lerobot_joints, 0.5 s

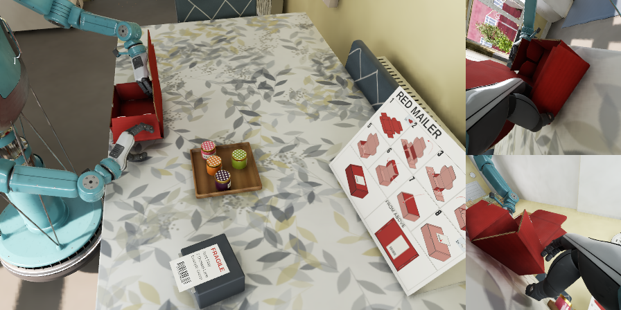R joints 10 17 -1 69 125 -56 -119, 506 -192 49, 61 58 -54, 31 45 84, 65, tips 15 7 124, 21 87 125, 4 86 125. L joints 41 25 -47 78 70 -54 -75, 531 97 26, 36 -5 -93, 4 100 -4, 4, tips 19 -38 123, 21 -57 124, 4 -57 124. Torso joints 319. Base. Camera 636 -1051 831, 11 69 -71, 99 -17 -1
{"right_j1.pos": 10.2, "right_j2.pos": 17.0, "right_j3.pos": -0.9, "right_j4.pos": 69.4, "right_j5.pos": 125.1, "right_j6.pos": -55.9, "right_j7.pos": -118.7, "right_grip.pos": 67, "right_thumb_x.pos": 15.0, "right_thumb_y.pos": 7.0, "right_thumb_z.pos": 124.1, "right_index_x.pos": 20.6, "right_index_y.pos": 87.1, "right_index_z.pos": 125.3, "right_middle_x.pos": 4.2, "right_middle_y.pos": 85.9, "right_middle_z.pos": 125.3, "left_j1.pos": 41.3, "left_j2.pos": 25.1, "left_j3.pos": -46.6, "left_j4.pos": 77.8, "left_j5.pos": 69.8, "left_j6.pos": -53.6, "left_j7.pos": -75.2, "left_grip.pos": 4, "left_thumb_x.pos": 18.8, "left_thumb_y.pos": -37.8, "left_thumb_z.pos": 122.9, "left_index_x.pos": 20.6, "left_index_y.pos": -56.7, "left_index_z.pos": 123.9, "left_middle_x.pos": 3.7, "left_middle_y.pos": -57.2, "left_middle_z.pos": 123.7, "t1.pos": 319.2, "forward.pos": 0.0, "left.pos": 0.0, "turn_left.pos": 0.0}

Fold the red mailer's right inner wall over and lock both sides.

{"right_j1.pos": 10.7, "right_j2.pos": 18.6, "right_j3.pos": -5.2, "right_j4.pos": 76.5, "right_j5.pos": 120.9, "right_j6.pos": -52.5, "right_j7.pos": -112.3, "right_grip.pos": 43, "right_thumb_x.pos": 16.1, "right_thumb_y.pos": 23.2, "right_thumb_z.pos": 123.1, "right_index_x.pos": 21.1, "right_index_y.pos": 76.7, "right_index_z.pos": 124.3, "right_middle_x.pos": 4.2, "right_middle_y.pos": 79.6, "right_middle_z.pos": 124.3, "left_j1.pos": 41.2, "left_j2.pos": 24.8, "left_j3.pos": -46.9, "left_j4.pos": 76.7, "left_j5.pos": 69.6, "left_j6.pos": -53.5, "left_j7.pos": -75.5, "left_grip.pos": 0, "left_thumb_x.pos": 25.2, "left_thumb_y.pos": -53.9, "left_thumb_z.pos": 116.3, "left_index_x.pos": 20.3, "left_index_y.pos": -49.4, "left_index_z.pos": 121.2, "left_middle_x.pos": 3.9, "left_middle_y.pos": -53.4, "left_middle_z.pos": 122.4, "t1.pos": 318.8, "forward.pos": 0.0, "left.pos": -0.2, "turn_left.pos": 0.0}
